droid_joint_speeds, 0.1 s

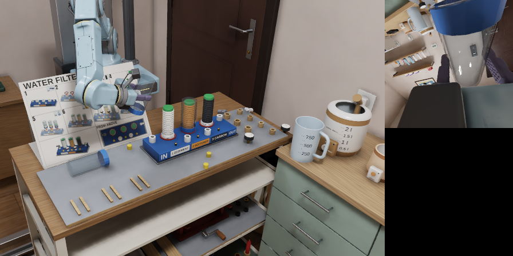R joints 30 50 5 85 18 114 13, 587 -83 1049, -1 95 -30, -99 4 16, 57. Torso joints 567. Base. Camera 1547 -616 1584, -69 52 -51, 58 81 5

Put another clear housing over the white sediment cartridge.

[-0.10, -0.04, 0.34, 0.33, 0.55, -0.04, -0.36, 0.34, 0.000, 0.000, 0.000, 0.00]
